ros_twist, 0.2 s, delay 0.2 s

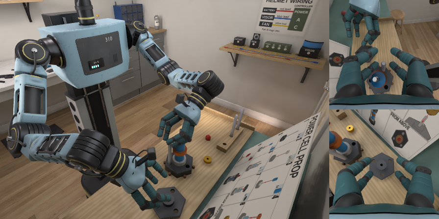R 614 -208 105, 45 48 -75, 73 -68 0, 52, tips 19 -34 131, 19 34 131, -19 34 131, -19 -34 131. L 545 -88 158, -15 -78 -60, -98 19 0, 25, tips 19 21 131, 19 -21 131, -19 -20 131, -19 20 131. Base. Camera 814 -416 553, -54 63 -56, 76 65 -1

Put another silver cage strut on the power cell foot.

right_twist: {linear: {x: 0.000, y: 0.000, z: 0.000}, angular: {x: 0.00, y: 0.00, z: 0.00}}
right_gripper: {position: 0.052}
right_thumb: {thumb_x: 0.000, thumb_y: 0.000, thumb_z: 0.000}
right_index: {index_x: 0.000, index_y: 0.000, index_z: 0.000}
right_middle: {middle_x: 0.000, middle_y: 0.000, middle_z: 0.000}
right_ring: {ring_x: 0.000, ring_y: 0.000, ring_z: 0.000}
left_twist: {linear: {x: 0.028, y: 0.023, z: 0.127}, angular: {x: -0.03, y: -0.02, z: 0.52}}
left_gripper: {position: 0.026}
left_thumb: {thumb_x: 0.000, thumb_y: 0.000, thumb_z: 0.000}
left_index: {index_x: 0.000, index_y: 0.000, index_z: 0.000}
left_middle: {middle_x: 0.000, middle_y: 0.000, middle_z: 0.000}
left_ring: {ring_x: 0.000, ring_y: 0.000, ring_z: 0.000}
cmd_vel: {linear: {x: 0.000, y: 0.000}, angular: {z: 0.00}}
